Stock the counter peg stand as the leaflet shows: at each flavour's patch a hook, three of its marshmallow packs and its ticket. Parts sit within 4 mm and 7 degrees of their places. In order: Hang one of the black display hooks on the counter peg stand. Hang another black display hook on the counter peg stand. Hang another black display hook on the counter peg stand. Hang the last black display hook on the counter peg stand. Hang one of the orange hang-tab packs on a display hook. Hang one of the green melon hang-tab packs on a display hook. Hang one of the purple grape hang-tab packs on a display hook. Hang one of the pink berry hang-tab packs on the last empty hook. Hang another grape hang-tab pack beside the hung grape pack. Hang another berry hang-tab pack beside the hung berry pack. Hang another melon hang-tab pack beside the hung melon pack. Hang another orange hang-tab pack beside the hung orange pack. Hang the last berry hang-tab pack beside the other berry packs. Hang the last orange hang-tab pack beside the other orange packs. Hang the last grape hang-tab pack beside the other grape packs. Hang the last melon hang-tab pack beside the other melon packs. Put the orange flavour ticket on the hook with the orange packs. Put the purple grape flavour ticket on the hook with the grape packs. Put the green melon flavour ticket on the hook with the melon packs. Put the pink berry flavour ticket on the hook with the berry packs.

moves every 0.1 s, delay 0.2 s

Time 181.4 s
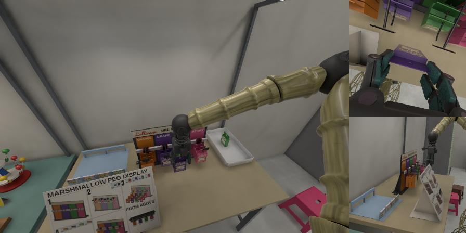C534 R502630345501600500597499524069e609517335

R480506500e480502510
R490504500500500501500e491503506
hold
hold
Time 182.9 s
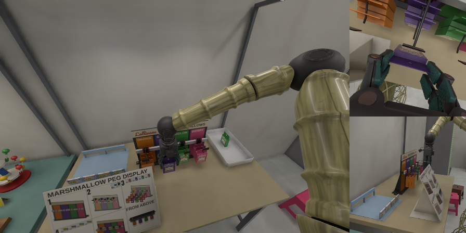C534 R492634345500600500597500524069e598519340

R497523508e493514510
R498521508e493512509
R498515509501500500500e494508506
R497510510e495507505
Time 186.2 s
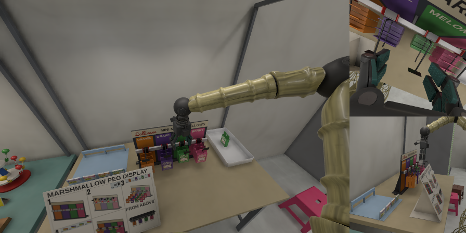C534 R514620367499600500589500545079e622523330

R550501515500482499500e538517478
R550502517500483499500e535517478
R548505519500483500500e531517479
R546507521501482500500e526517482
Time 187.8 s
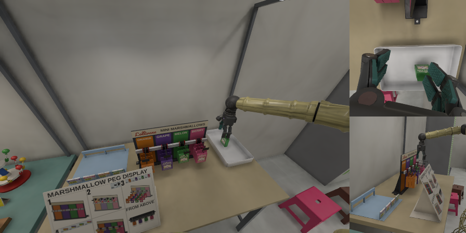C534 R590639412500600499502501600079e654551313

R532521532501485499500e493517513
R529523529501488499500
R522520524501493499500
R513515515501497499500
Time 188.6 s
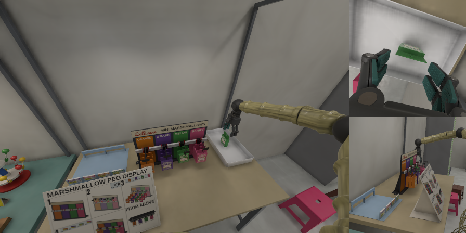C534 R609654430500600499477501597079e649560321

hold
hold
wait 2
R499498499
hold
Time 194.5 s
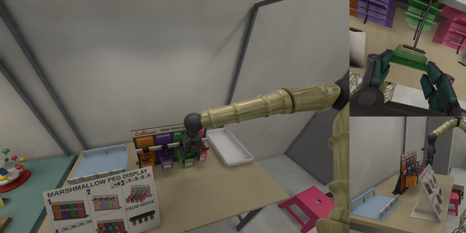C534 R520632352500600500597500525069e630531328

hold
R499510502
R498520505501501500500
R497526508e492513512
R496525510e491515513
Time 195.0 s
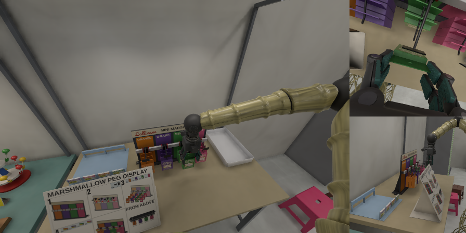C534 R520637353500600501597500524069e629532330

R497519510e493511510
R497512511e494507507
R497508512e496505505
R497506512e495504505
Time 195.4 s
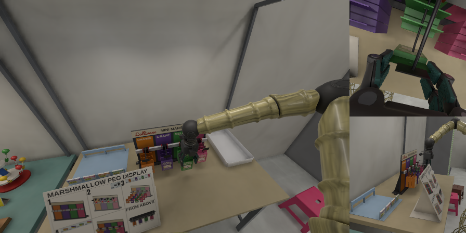C534 R518646357500600501597500524069e626538334

R497504513e494503505
R497503512e493504505
R497503511e495504504
R497503510
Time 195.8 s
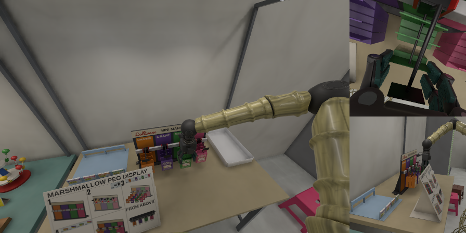C534 R517648363500600501597500524069e624539337

R498501506
R499500502
hold
hold
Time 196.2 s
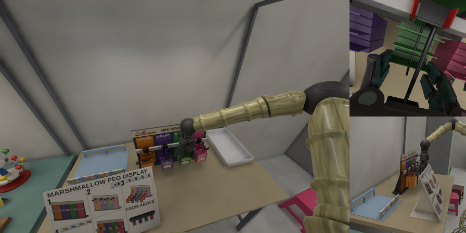C534 R516649366500600501597500524069e623540337

R500500500500500500513
hold
hold
hold
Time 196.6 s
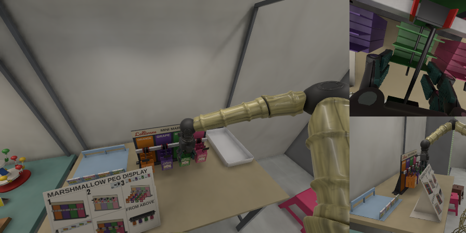C534 R516649366500600501597500524082e623540337

R500495499
R500488497
R500481497
R500478498e503492494
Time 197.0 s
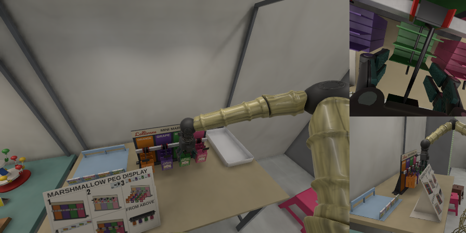C534 R517646365500600501597500524082e623538336

R498471500500498500500e504489493
R496462501500496500500e502484491
R489457500500491500500e496482494
R479460497500483499500e488484500
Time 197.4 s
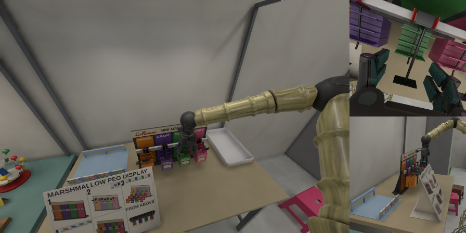C534 R516634365500600501596500527082e625533333

R467466496500477499500e477486508
R459475494499475500500e469490514
R454482494499475500460e464493518
R451486495500475500460e460497520
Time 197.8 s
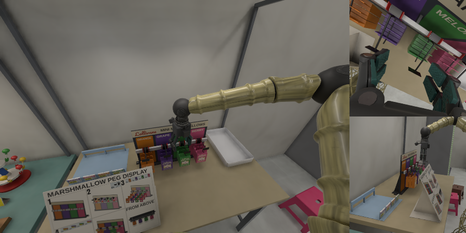C534 R503619363500600501584499555082e616526336

R450489497500475500460e458500520
R449490498500475500460e457501519
R450491498500475500479e457502517
R450492498500475500500e457504516
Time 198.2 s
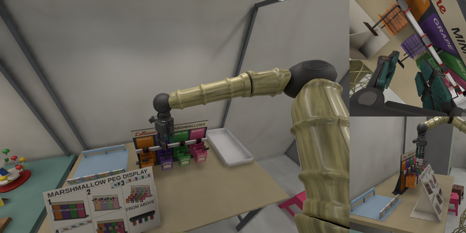C534 R481613362501600500557499582035e597526344

R452492499500476501500e458505514
R455493500500478501500e461505511
R464495500500482500500e468506509
R476497500500488500500e479505506
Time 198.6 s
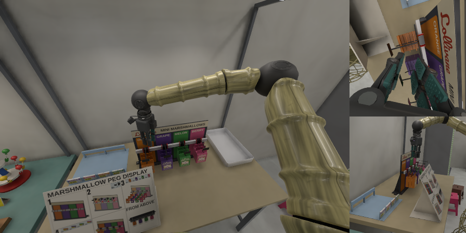C534 R460610361500600500524500597026e578527350

R487498500500493501500e489501502
Re497500500
R500499500
hold
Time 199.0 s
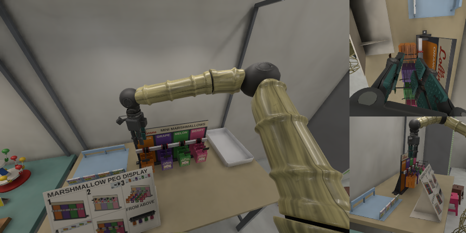C534 R454609361500600500511500599026e572528352

hold
B499500504
B497500516
B493500533
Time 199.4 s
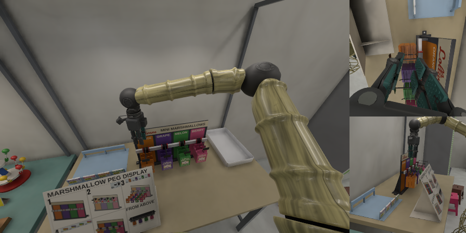C534 R454609361500600500512500599026e572528352

R497500499 B490500549
B488499560
B487499565
R499500499 B487499564
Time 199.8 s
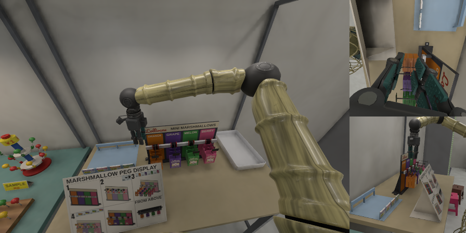C534 R453609361500600500512500599026e572528352

B489499559
B490499549
R501500501 B493500534
B496500517
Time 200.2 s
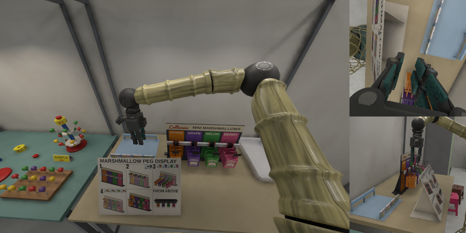C534 R453609361500600500512500599026e572528352

hold
R502500501
R501500500
hold
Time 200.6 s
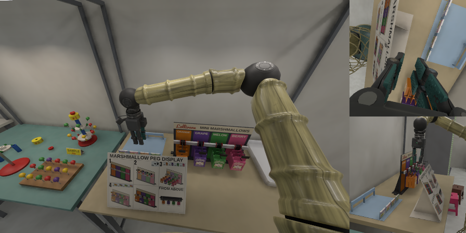C534 R453609361500600500512500599026e572528352

hold
hold
R498508505
R496518511
R493529518e490519509
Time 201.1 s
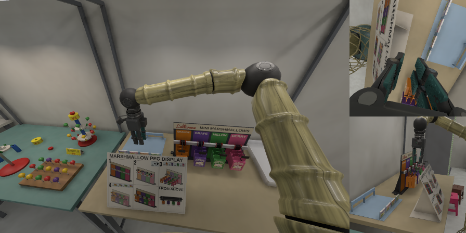C534 R454609361500600500512500599026e572529352

R491537523e487525511
R490541526e485526511
R490541527e485526510
R490541526501499500500e486526509
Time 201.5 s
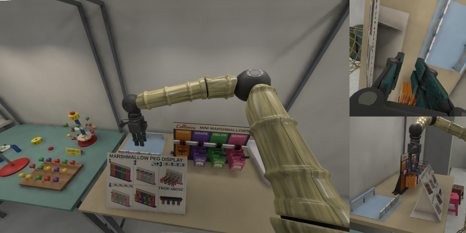C534 R450622370500600499512501599026e566538356

R491541527e484529509
R491542527
R491541527
R492541526e484529506
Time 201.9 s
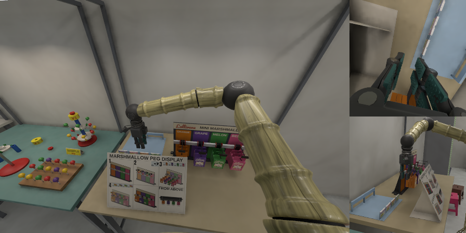C534 R446641381501600499511501599026e559550360

R492541525e484532506
R493540522e487529504
R494535518e486525503
R496527511
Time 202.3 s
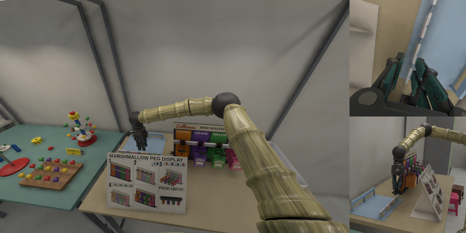C534 R443659392501600499511501599026e552563362

R498516505
R499507502
hold
R500500500500499500500
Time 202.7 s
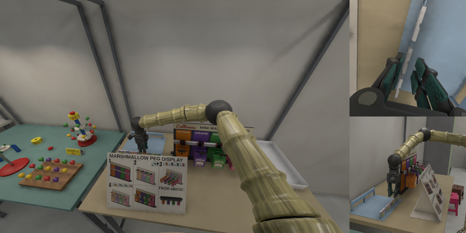C534 R441669397500600500511500599026e549569363

hold
hold
hold
hold
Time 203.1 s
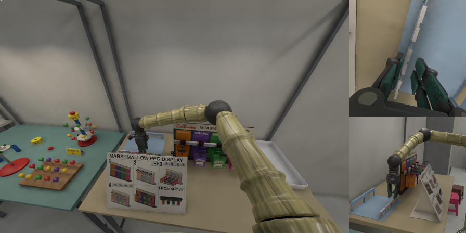C534 R441669397500600500510500600026e549569363

R499499500
hold
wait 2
R500506498500500500494
R500512497
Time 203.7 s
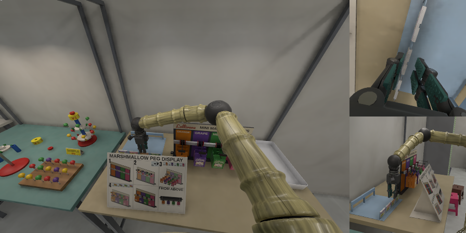C534 R441669397500600500510500600026e549569363

R500515498500501500500
R500515499e501510500
R501513499
R501510500
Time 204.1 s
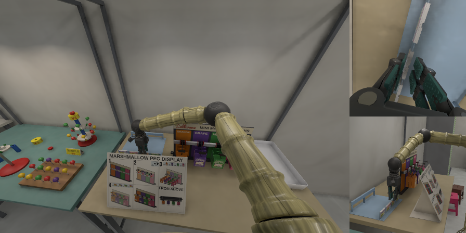C534 R441674396500600500511500599020e548571363

R500505500
hold
hold
R500499500500500501488
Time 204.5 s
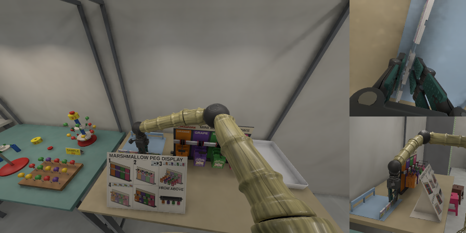C534 R441677396500600500511500599020e548573363

hold
hold
R499500500500500500497
hold
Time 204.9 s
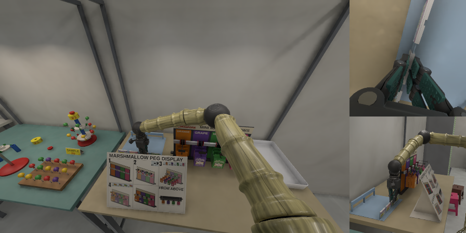C534 R441677396499600500511500599008e548573363

hold
R501498499
R500489499
R500479499e503489500
